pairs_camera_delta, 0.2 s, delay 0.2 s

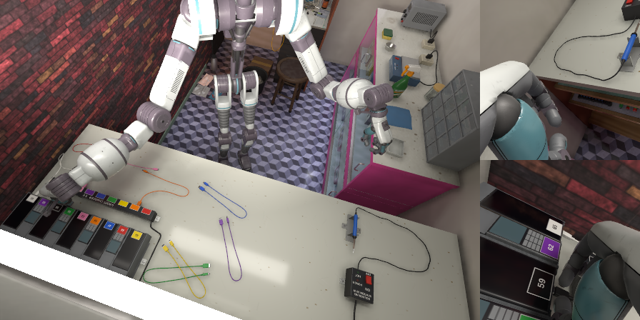R -787 183 1057, -14 53 84, -89 -43 12, 7, tips 23 39 133, 26 76 137, 9 56 79. L 602 -57 1108, -4 50 87, -54 -74 40, 2, tips 24 -42 133, 27 -75 135, 9 -54 93. Base. Camera 1102, 5 -50 -86

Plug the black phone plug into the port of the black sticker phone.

R: position x=+6 y=-15 z=+18 rotation rx=-3.5 ry=+1.1 rz=-3.1 grip=-1 thumb thumb_x=+1 thumb_y=+1 thumb_z=+0 index index_x=+0 index_y=+0 index_z=-1 middle middle_x=+0 middle_y=+0 middle_z=+8 | L: position x=+0 y=+0 z=+0 grip=+1 thumb thumb_x=+0 thumb_y=+0 thumb_z=+0 index index_x=-1 index_y=+0 index_z=-1 middle middle_x=+0 middle_y=+0 middle_z=+1 | base forward=+0 left=+0 turn_left=+0.0
